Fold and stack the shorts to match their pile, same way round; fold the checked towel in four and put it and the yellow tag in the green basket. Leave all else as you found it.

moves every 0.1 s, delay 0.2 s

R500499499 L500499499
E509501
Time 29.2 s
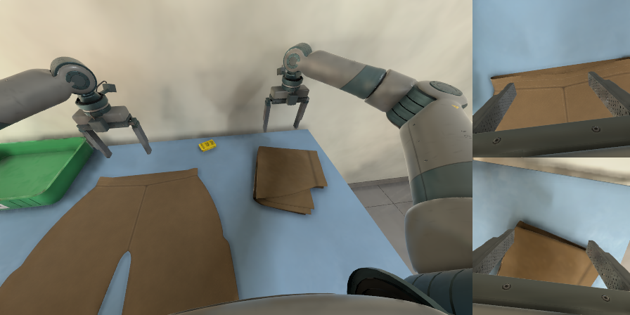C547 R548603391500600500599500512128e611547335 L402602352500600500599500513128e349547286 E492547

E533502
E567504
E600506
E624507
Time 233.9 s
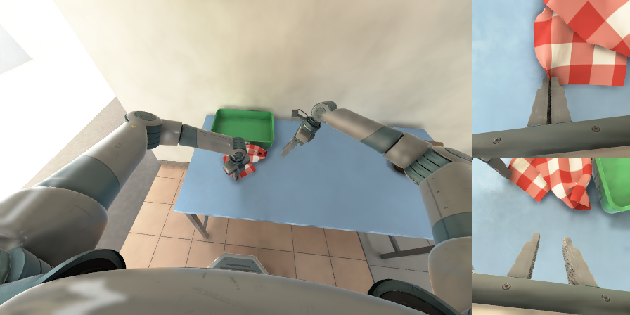C552 R559652378466594504550515585040e628582303 L499687362497600504579499561002e426582343 E505552

L499463501
L499460500499500500500
L499458499499501500500
L498456498498504500500
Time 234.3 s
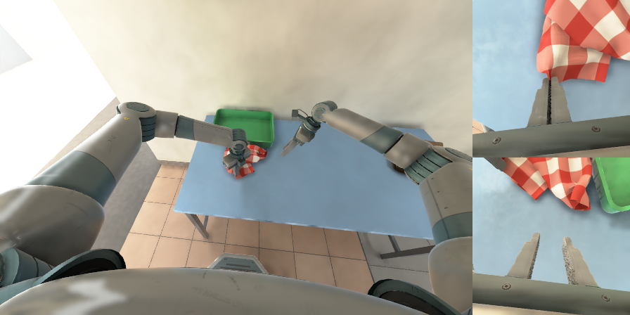C552 R559652378466594504550515585040e628582303 L499676363497600505579499561002e424574344 E505552

L497455497498506500500e494471504
L496453495497508499500
L494452494497508499500
L492451493497509499500
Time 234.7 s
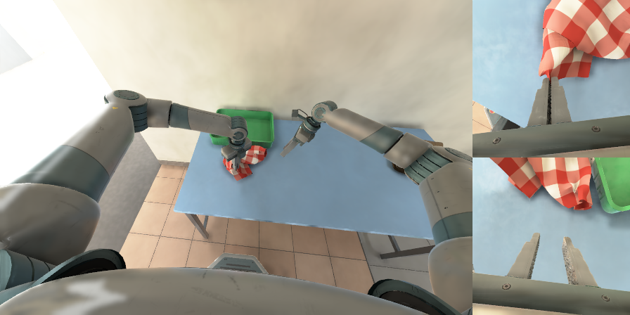C552 R559652378466594504550515585040e628582303 L499662362498600503581500558002e421566346 E505552

L491451492497509499500
L490451492497509500500
L490451490496508500500e487472498
Re497501502 L489451491496508500500e487471497
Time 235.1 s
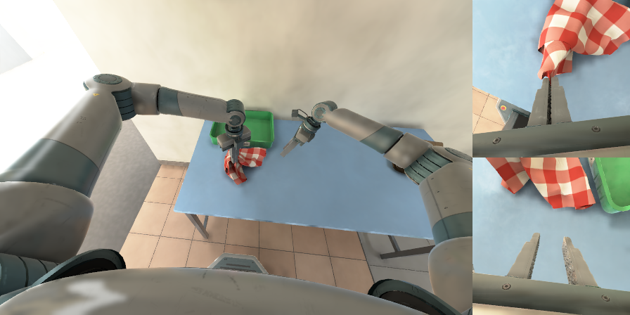C552 R559652378466594504550515585040e628582303 L497647361499600501586501551002e416555346 E505552

L489452491496508499500e486473496
L489453491497509499500e489476496
L489454491497509499500e488475495
L490455492498509500500e490476495
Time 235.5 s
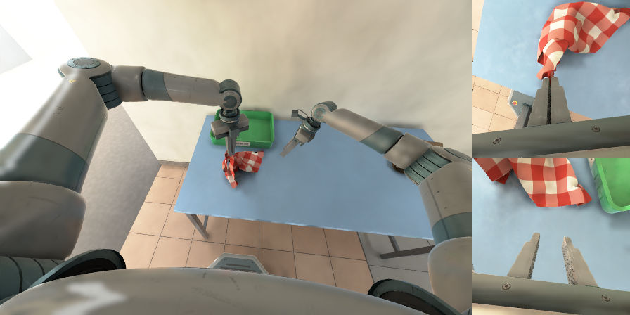C552 R559653378466594504550515585040e628582303 L493629358500600496591502541002e411546345 E505552

L489457492498509500500
L489460492498508500500
L489461492498508500500
L490465493498507500500
